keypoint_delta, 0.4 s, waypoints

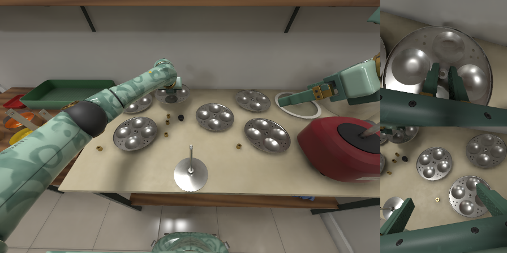R 277 191 267, -30 77 56, 88 -1 48, 110. L -94 391 581, -1 77 63, 100 0 2, 17. Base. Camera 469, 0 77 64, 100 0 0

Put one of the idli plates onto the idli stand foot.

R500500500 L493430393549500474586500493 B500500500
